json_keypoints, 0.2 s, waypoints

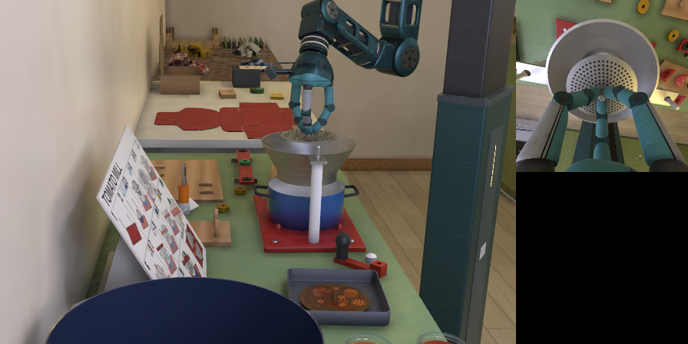R 153 294 985, 0 1 -100, 31 -95 -1, 6, tips 0 -11 152, 10 6 152, -10 6 152. Base. Camera -557 1666 1356, 50 -82 -30, -85 -53 2
{"arm": {"points": [153.0, 293.6, 1105.3, 148.8, 306.8, 985.3, 156.9, 281.6, 985.2], "thumb": [0.0, -11.4, 152.0], "index": [9.9, 5.7, 152.4], "middle": [-10.1, 5.8, 152.0]}, "base": [0.0, 0.0, 0.000]}

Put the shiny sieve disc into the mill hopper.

{"arm": {"points": [154.0, 293.8, 1080.2, 150.8, 303.9, 960.2, 156.9, 284.9, 960.1], "thumb": [0.0, 1.5, 145.0], "index": [-6.0, -5.2, 142.3], "middle": [3.9, -4.2, 143.0]}}
